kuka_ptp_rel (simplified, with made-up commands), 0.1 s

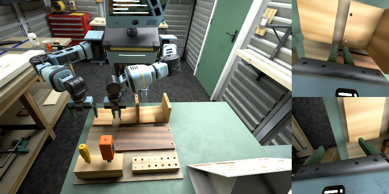R joints 111 53 -85 109 -94 90 -124, 485 -263 879, 0 1 -100, 0 100 1, 110. L joints 126 -4 -104 75 -79 78 -103, 494 -88 885, 0 0 -100, 0 100 0, 19. Torso joints 384. Base. Camera 1045 13 1461, -78 8 -63, 7 100 4

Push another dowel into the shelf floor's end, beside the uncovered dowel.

L: PTP_REL {A1 0.21, A2 0.76, A3 -0.19, A4 0.12, A5 -0.72, A6 -0.45, A7 -0.56}
